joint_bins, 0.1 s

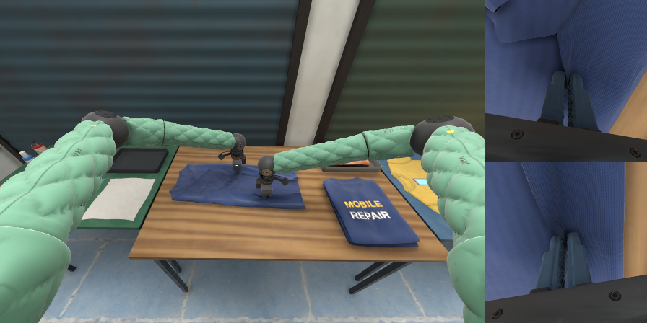R joints 87 36 -117 109 77 -64 -12, 673 -105 816, -1 0 -100, -100 2 1, 6. L joints 86 22 -113 82 88 -65 -28, 841 30 816, 0 0 -100, 100 0 0, 6. Torso joints 750. Base. Head 0 41. Camera 150 -1 1516, 75 0 -67, 0 -100 0

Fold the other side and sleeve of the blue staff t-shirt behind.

128 128 129 128 128 127 128 20 128 128 128 128 128 127 128 22 127 128 128 128 128 128
